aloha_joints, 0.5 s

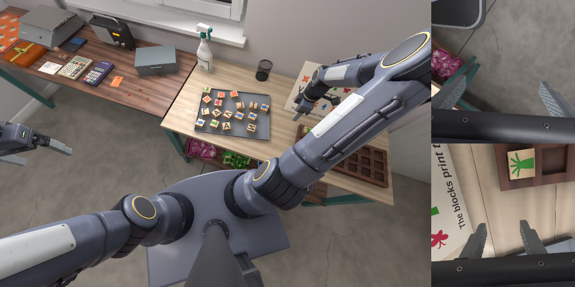R joints 47 25 6 99 -25 45 -77, 356 -499 78, 0 0 -100, -78 63 0, 49. L joints 26 -10 0 105 -18 76 -23, 289 411 295, 0 0 -100, 0 100 0, 110. Torso joints 427. Base. Head -14 66. Camera 29 -15 709, 39 -10 -91, -25 -97 0
[0.462, -0.167, 0.002, 1.828, -0.320, 1.333, -0.407, 1.00, 0.813, 0.432, 0.099, 1.736, -0.432, 0.787, -1.343, 0.45, 0.427, 0.000, 0.000, 0.000, -0.251, 1.150]

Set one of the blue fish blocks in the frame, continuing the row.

[0.462, -0.167, 0.002, 1.828, -0.320, 1.333, -0.407, 1.00, 0.517, 0.566, 0.088, 1.671, -0.505, 0.814, -0.987, 0.45, 0.427, 0.000, 0.000, 0.000, -0.250, 1.150]
